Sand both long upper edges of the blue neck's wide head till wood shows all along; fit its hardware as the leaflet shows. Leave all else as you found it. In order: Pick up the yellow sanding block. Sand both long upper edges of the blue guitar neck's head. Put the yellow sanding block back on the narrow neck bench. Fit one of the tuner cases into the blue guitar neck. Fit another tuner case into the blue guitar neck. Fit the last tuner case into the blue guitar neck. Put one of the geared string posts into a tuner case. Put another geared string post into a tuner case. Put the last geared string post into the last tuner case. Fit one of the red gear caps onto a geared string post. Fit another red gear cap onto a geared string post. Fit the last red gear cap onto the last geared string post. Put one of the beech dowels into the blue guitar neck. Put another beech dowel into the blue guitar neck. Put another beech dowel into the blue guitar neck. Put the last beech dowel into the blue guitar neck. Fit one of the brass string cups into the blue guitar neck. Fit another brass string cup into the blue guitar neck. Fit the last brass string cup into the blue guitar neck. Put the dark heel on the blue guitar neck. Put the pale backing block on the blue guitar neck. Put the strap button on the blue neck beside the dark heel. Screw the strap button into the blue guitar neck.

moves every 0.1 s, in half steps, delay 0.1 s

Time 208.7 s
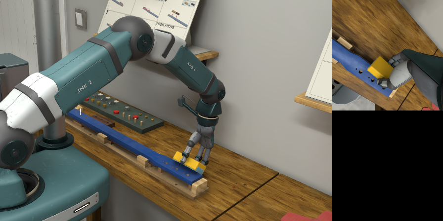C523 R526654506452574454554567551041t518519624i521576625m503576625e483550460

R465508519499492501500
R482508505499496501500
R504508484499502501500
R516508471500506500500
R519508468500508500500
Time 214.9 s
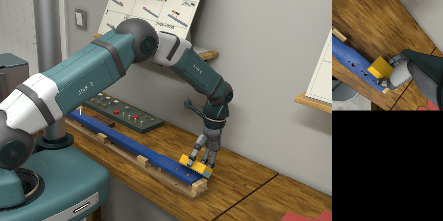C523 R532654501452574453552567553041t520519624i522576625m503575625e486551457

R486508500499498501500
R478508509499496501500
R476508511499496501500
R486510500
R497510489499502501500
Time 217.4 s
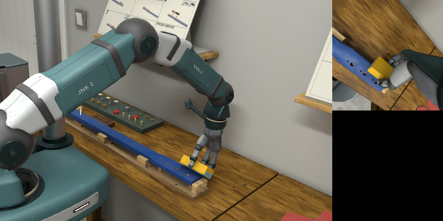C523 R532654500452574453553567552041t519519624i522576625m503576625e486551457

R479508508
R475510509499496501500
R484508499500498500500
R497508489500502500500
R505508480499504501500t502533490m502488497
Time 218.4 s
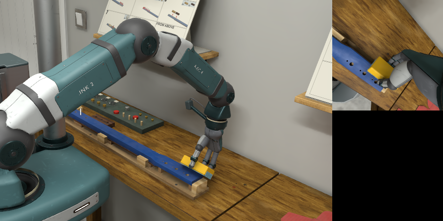C523 R531654501452574453552567553042t517519624i522576625m504576625e486551458

R486508500
R497508489499502501500
R505508480499504501500
R508508477499504501500
R500508486
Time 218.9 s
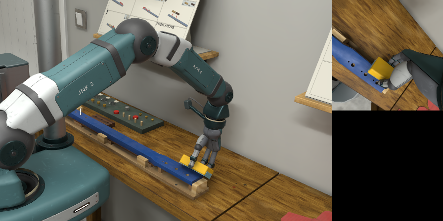C523 R532654501452574453552567552042t517519624i523575625m505577625e486551457

R489510498500498500500
R479508508500496500500
R475508509499496501500
R484508502t504533490m500487497
R498508487499502501500
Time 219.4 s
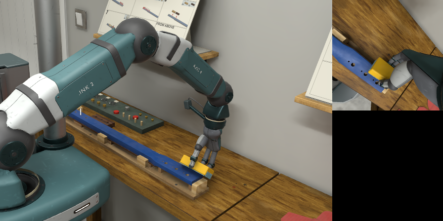C523 R530654502453574452551567553042t513519624i522575625m504577625e486550458

R508508480t507533490
R509508478499504501500
R500508486
R487508499500500500500
R478508506500496500500
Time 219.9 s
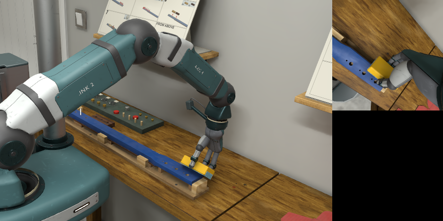C523 R532654500452574453552567552042t519519624i522575625m504576625e486551457

R475508509499496501500
R484510502
R497510489499502501500
R505508480499504501500
R508508480499504501500
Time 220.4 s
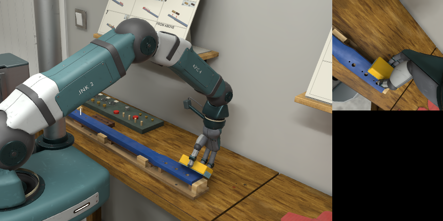C523 R531654501453574453552567553042t518519624i522575625m504576625e486551458

R500508486
R489508498500498500500t499534489m500489497
R479508508500496500500
R475508509499496501500
R486508500
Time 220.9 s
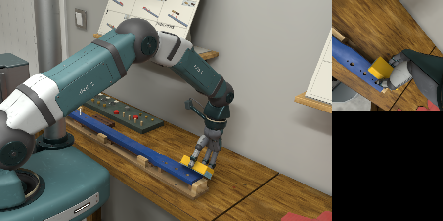C523 R530654501453574453552567554042t516519624i521575625m504576625e486550458

R498508487499502501500
R505508480499504501500
R509508478499504501500
R502508486
R489508498500498500500
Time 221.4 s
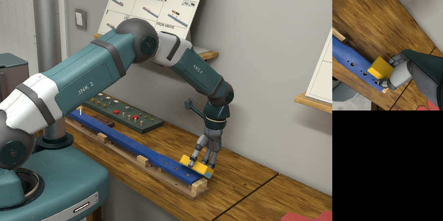C523 R532654500452574453552567552042t519519624i522575625m504576625e486551457

R479508508500496500500
R476508511499496501500
R484508502
R498508490499502501500
R508508480500504500500
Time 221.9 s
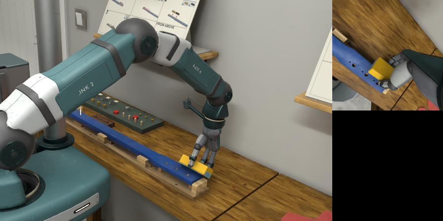C523 R531654501453574452552567553042t516519624i522575625m504577625e486551458

R508508477500504500500
R500510486499502501500
R487510499499498501500
R479508508499496501500
R475508509499496501500
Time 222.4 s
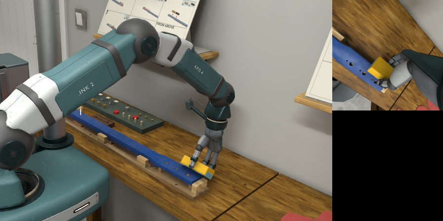C523 R531654501453574453552567553042t516519624i521575625m504576625e486550458

R479508508
hold
R487508499
hold
R490508496t506533490m500487497
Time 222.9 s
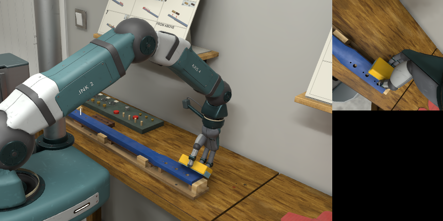C523 R530654502453574452551567554042t514519624i521575625m504577625e485551458

R495508490
R502508483499502501500
R508510477499506501500
R511510474
R501508484
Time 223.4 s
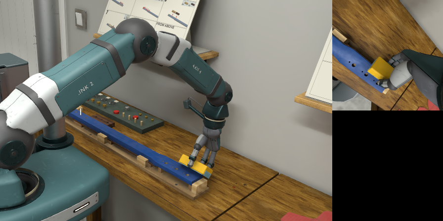C523 R532654501452574453552567552041t520519624i522575625m504576625e486551457

R487508496500498500500
R478508506500496500500
R475508509499496501500
R484508502
R497508489499502501500
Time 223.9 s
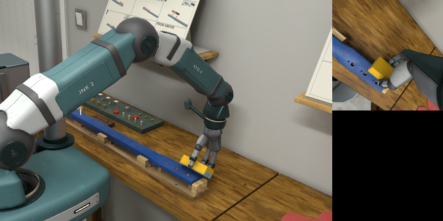C523 R530654502453574453552567553041t517519624i521575625m503576625e486550458

R506508481499504501500
R508508480499504501500
R500508486
R487508499500498500500t499534490
R479508508500496500500
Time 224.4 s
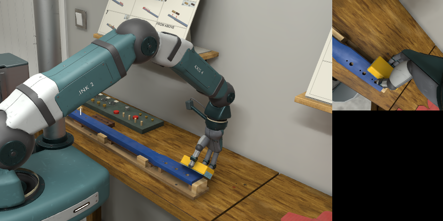C523 R532654501452574453552567553041t519519624i522575625m503575625e486550457

R476508511499496501500
R486508500
R498508487499502501500
R508508480499504501500
R509508478499504501500
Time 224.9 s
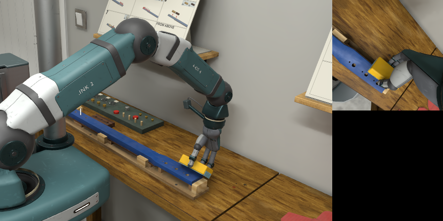C523 R531654501453574453552567553042t517519624i522575625m504576625e486551458

R500508486
R487508499500498500500
R479508508500496500500
R476508511499496501500
R486508500
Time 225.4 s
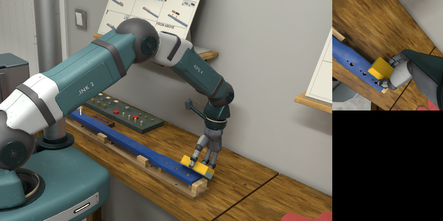C523 R531654501453575453552567553042t515519624i521575625m503576625e486550458

R498508487499502501500
R506508481
R509508478499504501500
R500508486
R489508498500500500500
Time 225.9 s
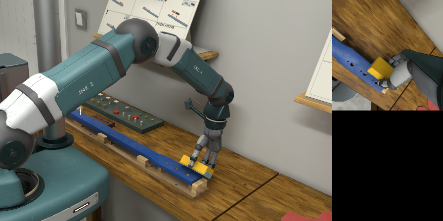C523 R532654500452574453552567552042t518518624i522575625m504576625e486551457

R479508508500496500500
R476508508499494501500
R486508500499498501500
R497508489499502501500
R505508480499504501500
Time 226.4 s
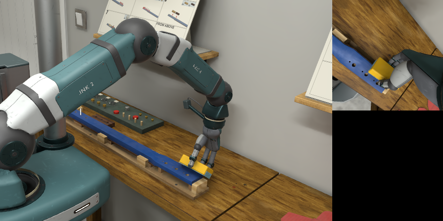C523 R531654502453574453552567553042t515519624i521575625m503576625e486550458

R506508479499504501500
R500508486
R489508498500498500500
R479508508499496501500
R478508509499496501500
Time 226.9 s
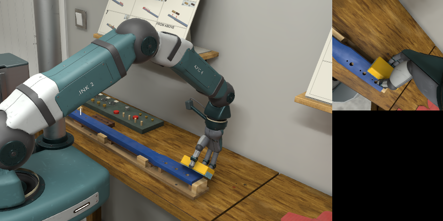C523 R531654501453575453552567553042t517518624i521575625m503576625e486550458

R486508500
R498508487499502501500
R505508480499504501500
R506508479499504501500
R500508486
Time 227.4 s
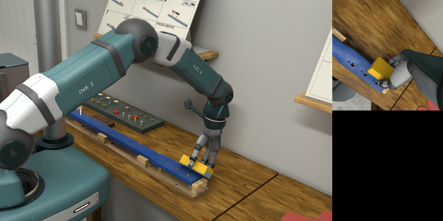C523 R531654501452574453552567553042t517518624i522575625m504576625e486551457

R489510498500498500500
R479510508500496500500
R476508511499496501500
R486508500
R498508487499502501500
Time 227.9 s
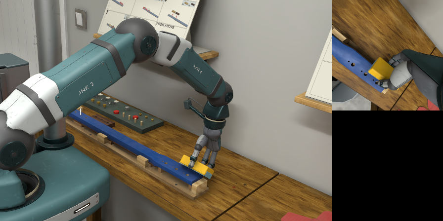C523 R530654502453574452551567554042t515519624i521575625m503576625e486551458

R505508480499504501500
R506508479499506501500
R500510486499502501500
R489508498500498500500
R479508508500496500500
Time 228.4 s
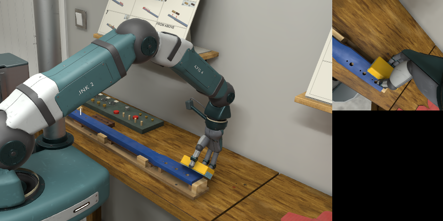C523 R532654500452574453552567553042t518518624i522575625m504576625e486551457

R478508509499496501500
R486508500499498501500
R497508489499502501500
R505508480499504501500
R509508478499504501500
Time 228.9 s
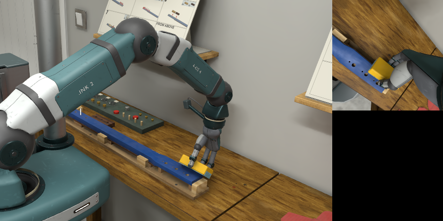C523 R531654501453574453552567553042t516519624i522575625m504576625e486551458

R500508486
R489508498500498500500
R479508508499496501500
R475508509499496501500
R486510500
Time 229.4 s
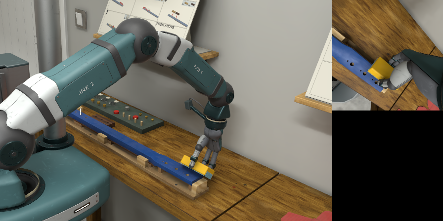C523 R531654501453574453552567553042t515519624i521575625m503576625e486550458

R498508487499502501500
R505508480499504501500t506534490i500479495m500487496
R508510477499504501500
R500508486
R489508498500498500500t500534490m500488497
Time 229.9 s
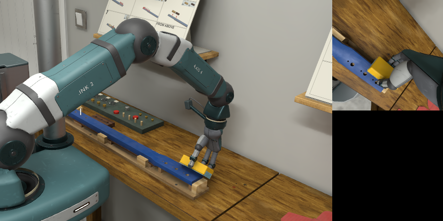C523 R532654500452574453552567553042t520518624i523575625m503575625e486551457

R479508508500496500500
R476508511499496501500
R484508502
R497508489499502501500
R505508480499504501500
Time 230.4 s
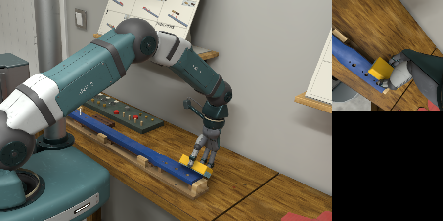C523 R530654502453574452551567554042t516518624i522575625m503576625e486550458

R509508478499504501500
R501508484
R489508498500498500500
R479508508500496500500
R475508512499496501500
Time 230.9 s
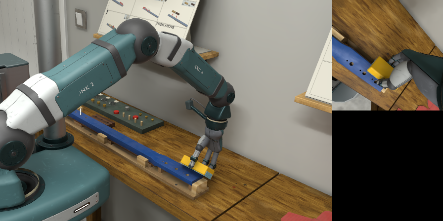C523 R531654501453575453552567553042t517518624i522575625m503576625e486550458

hold
R484508502499498501500
R487508499
hold
R490508496
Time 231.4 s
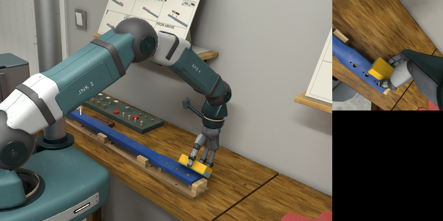C523 R530654502453574452551567554042t515519624i522575625m503576625e485550458

R497508489499502501500
R505508483499504501500
R509508478499504501500
R509508476500504500500
R500508486
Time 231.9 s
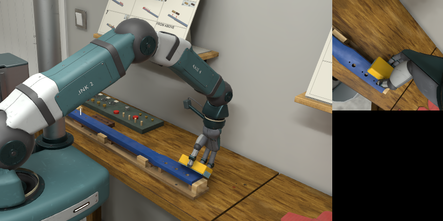C523 R531654501452574453552567553042t518518624i523575625m503576625e486551457

R489508498499498501500
R480510506499496501500
R476510508499496501500
R483508501
R495508490499502501500
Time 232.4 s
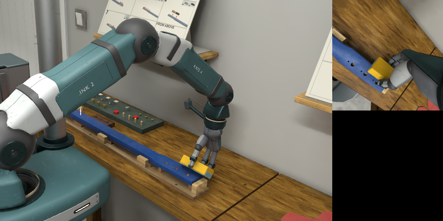C523 R530654502453574453552567554042t515519624i522575625m503576625e486550458

R504508481499504501500
R506508479499504501500
R500508486
R489508498499498501500
R479508508499496501500
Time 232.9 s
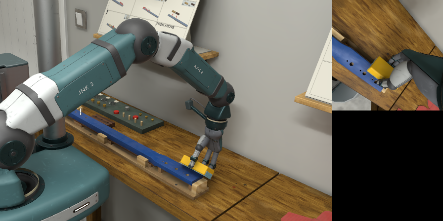C523 R532654500452574453552567552042t518518624i523575625m503576625e486551457

R476508511499496501500
R486508500
R498510487500502500500
R505508480500504500500
R508508477499504501500
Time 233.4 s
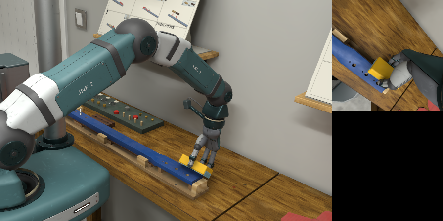C523 R531654501453575453552567553042t517518624i523575625m503576625e486550458

R501508487
R489508498499498501500
R479508508500496500500
R476508511500496500500
R484508502499498501500
